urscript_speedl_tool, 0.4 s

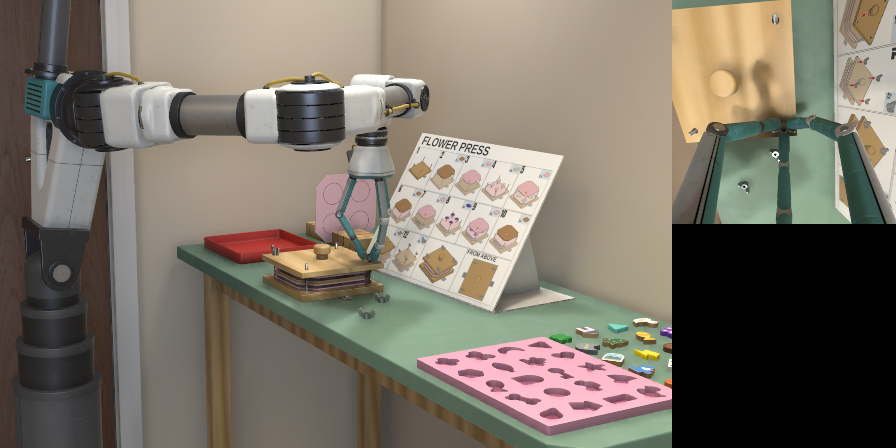R 65 446 1995, 0 100 0, 100 0 -10, 10, tips 0 -11 199, 9 5 199, -11 7 199. Base. Camera 518, 0 19 98, 100 0 0

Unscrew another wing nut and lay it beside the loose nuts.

speedl(in_tool([-0.001, 0.001, -0.030, 0.00, 0.00, 0.00]), a=5)
rq_move(255)
set_thumb([0.000, 0.000, 0.000])
set_index([0.000, 0.000, 0.000])
set_middle([0.000, 0.000, 0.000])
set_base([0.000, 0.000, 0.000])
